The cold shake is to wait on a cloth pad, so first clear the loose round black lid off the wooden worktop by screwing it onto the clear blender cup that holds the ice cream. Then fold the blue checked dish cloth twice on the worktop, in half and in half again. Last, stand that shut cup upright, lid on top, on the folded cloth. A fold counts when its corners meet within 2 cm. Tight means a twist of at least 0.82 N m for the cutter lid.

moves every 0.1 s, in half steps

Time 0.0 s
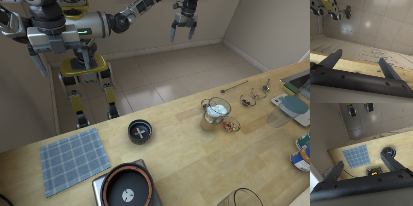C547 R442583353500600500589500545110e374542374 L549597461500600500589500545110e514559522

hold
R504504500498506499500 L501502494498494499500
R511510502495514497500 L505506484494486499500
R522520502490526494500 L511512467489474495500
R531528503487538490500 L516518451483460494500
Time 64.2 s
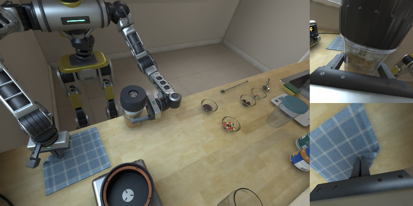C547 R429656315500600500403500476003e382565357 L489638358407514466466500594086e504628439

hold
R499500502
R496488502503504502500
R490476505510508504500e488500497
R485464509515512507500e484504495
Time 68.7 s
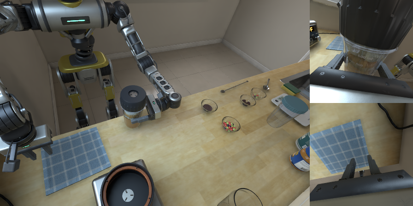C547 R423638307498600505411500455036e380560357 L489638358407514466466500594086e504628439

hold
R498510496502498501500
R495522492
R494538491502496501500
R493546489503496502500e509550494
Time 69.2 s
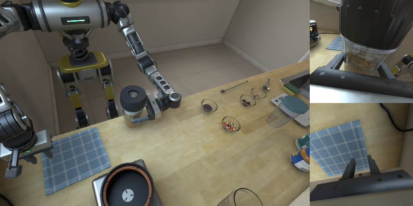C547 R422644306497600506412500453036e381564357 L489638358407514466466500594086e504628439

R496550491e503556495
R496548495500498500500e500548493
R497538498e500532496
R500526500e500524496
R502514501
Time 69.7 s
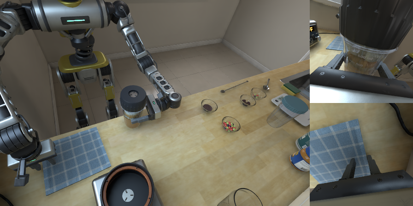C547 R421655305496600507412500452036e382576355 L489638358407514466466500594086e504627439

hold
hold
R500500500
hold
R500500500
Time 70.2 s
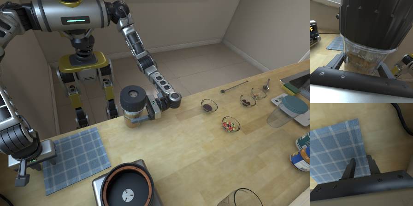C547 R421655305496600507412500452036e382576355 L489638358407514466466500594086e504628439

R500502500
R498514499
R497526498
R497522501
R497514501500500500497
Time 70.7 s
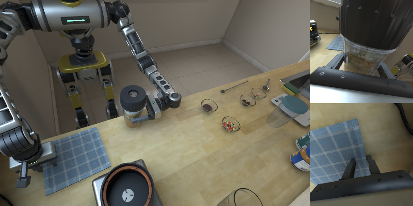C547 R421657304497600506412501452034e382579355 L489638358407514466466500594086e504627439

R497514501502500501496
R496510500
R496508500501500503503
R496508500501500503494
R499508502499500502490
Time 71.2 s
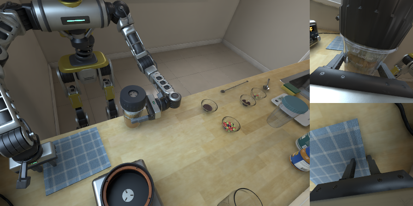C547 R421657304497600507413501451025e383579356 L489638358407514466466500594086e504628439

R502506504499500502490
R502506504501502503495
R504508505502500501490
R504506505
R504506505500500500493
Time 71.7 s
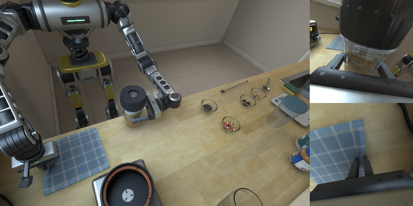C547 R423657305497600507413501452008e383579356 L489638358407514466466500594086e504628439

R506508506
R505508508
R505508508
R506506506
hold
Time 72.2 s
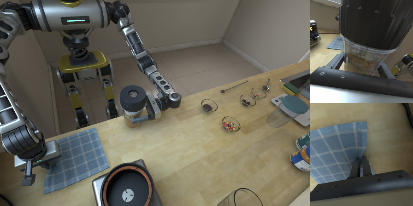C547 R424657306497600507412501452008e384578356 L489638358407514466466500594086e504628439

hold
hold
R502488504501500503500
R506472506e494488499
R510452506e482482498
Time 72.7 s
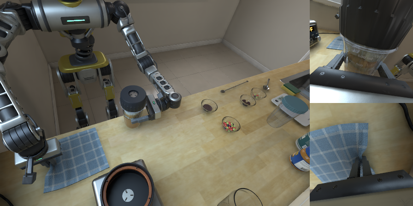C547 R425655306496600507412500452008e383577356 L489638358407514466466500594086e504627439

R515438509498500499500
R527434514495500497500
R539438521493500496500
R547448526493500496500
R557460530495500497500
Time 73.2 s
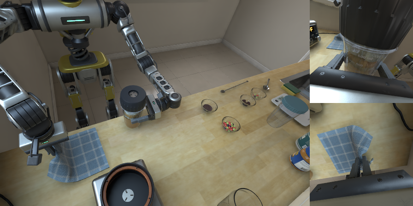C547 R435638311499600501412500452008e381567356 L489638358407514466466500594086e504627439

R562480533497500498500
R564500537
R559522534
R552536530
R542548523
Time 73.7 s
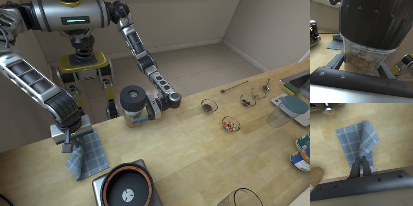C547 R450642320499600501412500452008e392568359 L489638358407514466466500594086e504627439

R533554518
R522552514
R514546508
R507540504
R503534502
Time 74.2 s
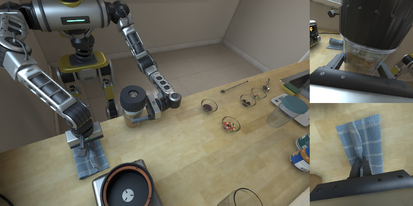C547 R455655323499600501412500452008e399577362 L489638358407514466466500594086e504627439

R502520501
R500506500
hold
hold
hold
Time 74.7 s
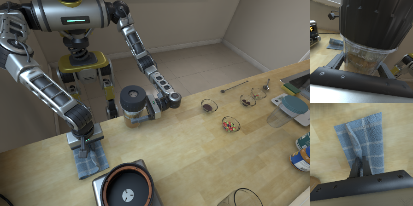C547 R455656323499600500412500452008e399579362 L489638358407514466466500594086e504627439

hold
R499500502500500500514
hold
hold
hold
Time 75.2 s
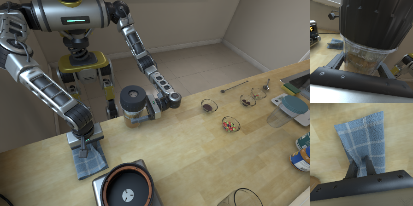C547 R455656323499600501412500452022e399579362 L489638358407514466466500594086e504627439

hold
hold
hold
R500500500
hold
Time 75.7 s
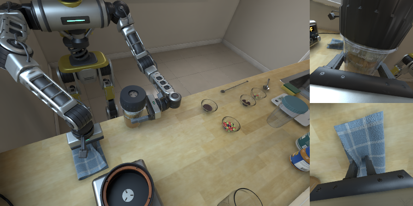C547 R455656323499600501412500452022e399579362 L489638358407514466466500594086e504627439

hold
hold
hold
hold
hold
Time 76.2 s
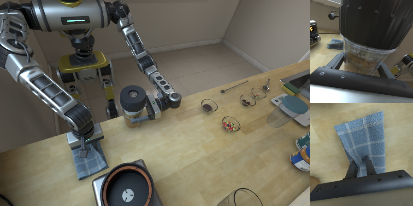C547 R455656323499600501412500452022e399579362 L489638358407514466466500594086e504627439

hold
hold
hold
hold
hold
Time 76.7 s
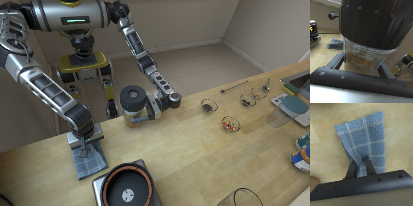C547 R455656323499600501412500452022e399579362 L489638358407514466466500594086e504627439

hold
hold
hold
hold
hold
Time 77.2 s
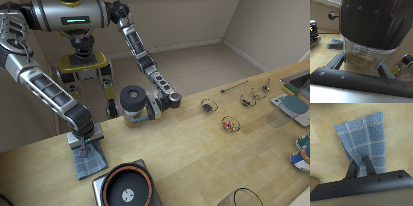C547 R455656323499600501412500452022e399579362 L489638358407514466466500594086e504627439

hold
hold
hold
hold
hold
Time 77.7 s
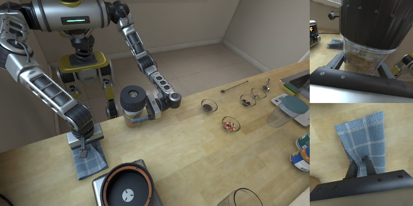C547 R455656323499600501412500452022e399579362 L489638358407514466466500594086e504627439

hold
hold
hold
hold
hold
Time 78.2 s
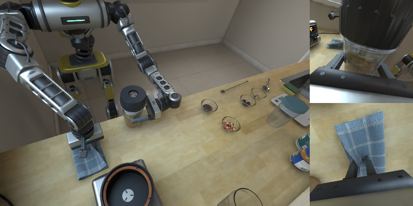C547 R455656323499600501412500452022e399579362 L489638358407514466466500594086e504627439

hold
hold
hold
hold
hold
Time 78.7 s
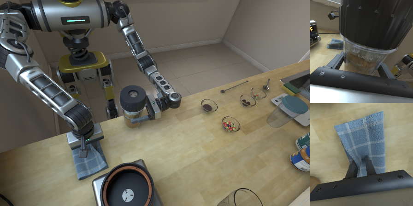C547 R455656323499600501412500452022e399579362 L489638358407514466466500594086e504627439

hold
hold
hold
hold
hold
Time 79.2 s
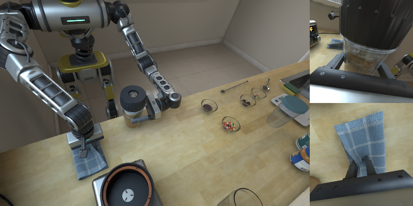C547 R455656323499600501412500452022e399579362 L489638358407514466466500594086e504627439

hold
hold
hold
hold
hold
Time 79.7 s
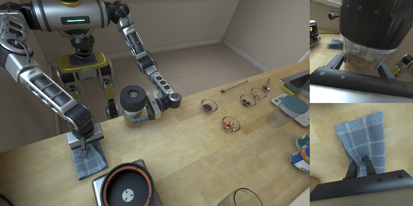C547 R455656323499600501412500452022e399579362 L489638358407514466466500594086e504627439

hold
R503500502500500500517
R512498507
R520494513500500500519
R525492513
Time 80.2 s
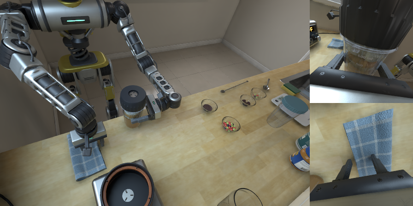C547 R458656324499600501412500452058e401579363 L489638358407514466466500594086e504627439

R523490512
R522486514
R522480514
R522474511498500499500
R516470508
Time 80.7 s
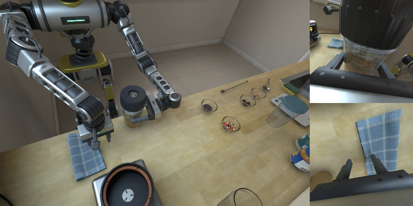C547 R464650328499600500412499452058e405578366 L489638358407514466466500594086e504627439

R510468506
R504460505500506500500
R499446506500514500500
R492446509499528497496
R481466512498546496500e464448485
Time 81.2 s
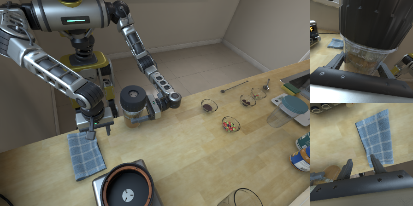C547 R464638330501600499406500466054e403570365 L489638358407514466466500594086e504627439

R473484514498558496496
R468492513498564496500
R468494513498564496497
R470496514498564496500e461478488
R470496514499564495497e457486486
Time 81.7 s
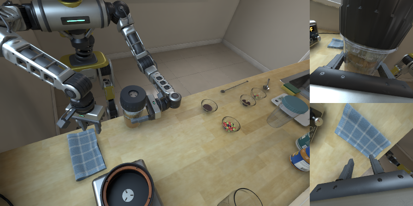C547 R456637333503600495403504525044e392559361 L489638358407514466466500594086e504628439

R469496512499564495500e461482490
R469496512499562495496e464480494
R471496513499562495500e464486494
R470498514499562495500e467484496
R472496511499558495500
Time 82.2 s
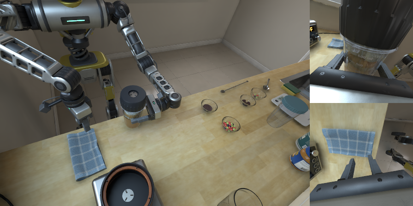C547 R448636337505600491433510573040e381554359 L489638358407514466466500594086e504628439

R478496510499548495497
R484498507499534497500
R490500505501520498500
R496498502501510498500
hold
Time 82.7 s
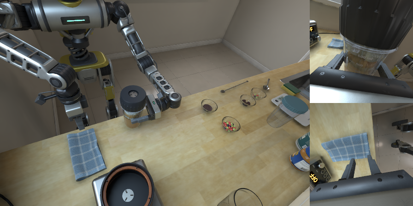C547 R445635338505599490452511587037e378551360 L489638358407514466466500594086e504627439

R499500502
hold
hold
hold
R497510501
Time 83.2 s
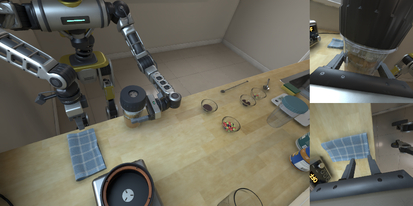C547 R445635338505599490452511587037e378551360 L489638358407514466466500594086e504627439

R495524501500502500500
R491540504
R490552505e494534487
R489558507e495542485
R489556507
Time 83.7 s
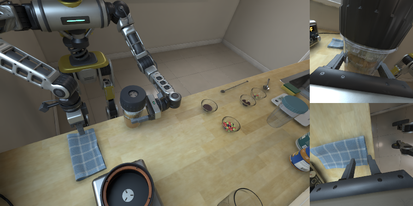C547 R443647339505599490453511587037e378558358 L489638358407514466466500594086e504628439

R491542506498502499500
R493526503e497520493
R496514502e493520493
R497506501e491516495
hold
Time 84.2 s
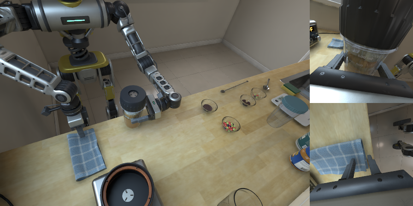C547 R441654340505599489453512588037e377563356 L489638358407514466466500594086e504627439

hold
R500500500
hold
R500504500
R500518500
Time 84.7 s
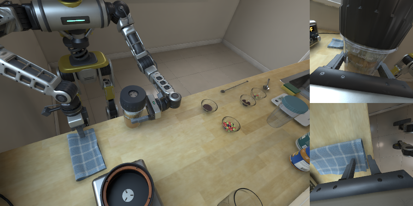C547 R441654340505599489453512588037e377563356 L489638358407514466466500594086e504628439

R500534500
R500528500
R500514500
R500512500
R499508502
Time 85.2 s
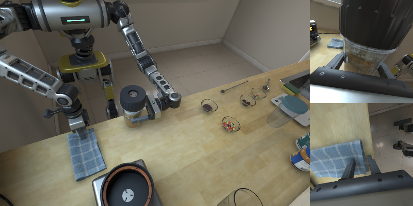C547 R441657340505599490453512588037e378565356 L489638358407514466466500594086e504627439

R499506502
R499506502500500500492
R501506498
R502504497502500501492
R502504497
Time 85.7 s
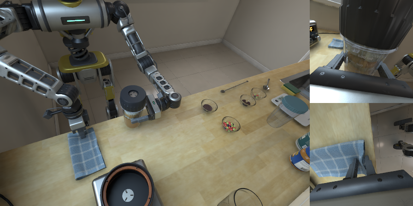C547 R442657339505599490453512588021e378566356 L489638358407514466466500594086e504628439

R500506496500500500490
R501504494500500500490
R500504496502500501495
R501504494
R501506494
